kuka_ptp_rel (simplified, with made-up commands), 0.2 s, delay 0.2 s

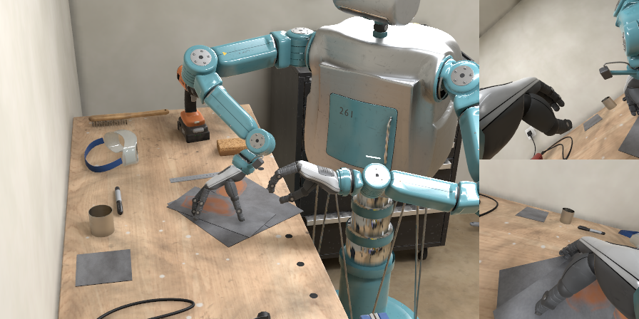R joints 96 38 -123 118 -146 84 -14, 495 -212 902, 37 23 -90, 49 -87 -2, 96, tips 15 -12 123, 21 106 124, 4 107 125. L joints 49 36 -61 112 2 -15 56, 517 -17 1053, 48 -65 -59, -42 42 -80, 30, tips 15 -24 125, 21 -69 125, 4 -69 126. Torso joints 333. Camera 1736 732 1908, -72 -51 -47, -57 82 0

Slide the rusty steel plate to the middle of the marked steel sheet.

R: PTP_REL {A1 -0.58, A2 -0.52, A3 0.05, A4 1.62, A5 -0.35, A6 1.80, A7 1.46}
L: GRIP(30.5)
